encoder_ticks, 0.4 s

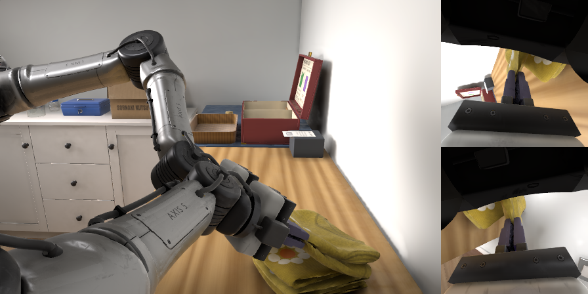R joints 88 40 -100 106 30 -51 -14, 643 -130 133, 81 24 -53, 51 15 84, 4. L joints 105 0 -121 92 48 -81 30, 613 -29 133, 81 24 -53, -51 -15 -85, 4. Torso joints 341. Base. Camera 480 -581 427, 10 95 -31, 99 -11 -1
3053,2505,912,3254,2384,1471,1886,4,3241,2053,675,3091,2599,1121,2390,4,341,0,0,2048

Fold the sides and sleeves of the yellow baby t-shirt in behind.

3165,2467,879,3189,2650,1457,1749,0,3272,2089,746,3044,2741,1162,2250,0,342,0,0,2048
